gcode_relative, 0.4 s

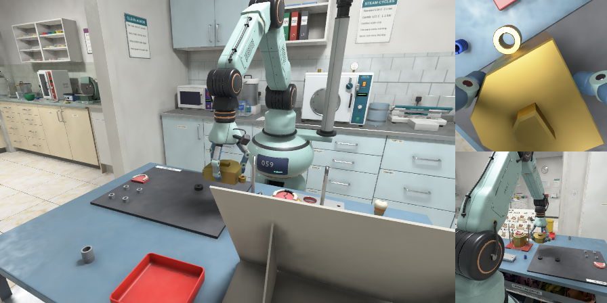R 494 -48 984, 0 0 -100, 52 -86 0, 82, tips 0 -50 147, 42 23 147, -43 24 146. Base. Camera 1071 222 1262, -86 -39 -32, -41 91 0

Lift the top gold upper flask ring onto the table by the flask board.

G91 G1 X54.9 Y-44.6 Z-50.2 A-0.2 B-0.1 C0.0 S66.6
